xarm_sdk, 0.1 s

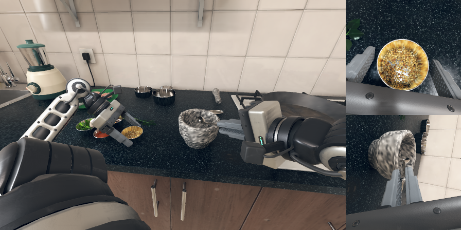R 373 221 129, 15 90 -42, -10 43 90, 8. L 234 469 23, 51 -46 -73, -67 -74 0, 87. Camera 96 71 337, 53 67 -51, 79 -62 0
right.set_servo_cartesian([373.0, 220.9, 129.3, 115.0, 9.0, 174.8])
right.set_gripper_position(64)
left.set_servo_cartesian([233.9, 468.9, 23.4, 179.7, -43.2, -41.9])
left.set_gripper_position(675)

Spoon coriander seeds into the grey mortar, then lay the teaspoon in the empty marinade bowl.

right.set_servo_cartesian([370.8, 215.8, 145.1, 114.9, 8.5, 174.5])
right.set_gripper_position(0)
left.set_servo_cartesian([233.9, 468.9, 23.5, 179.6, -43.2, -41.8])
left.set_gripper_position(760)
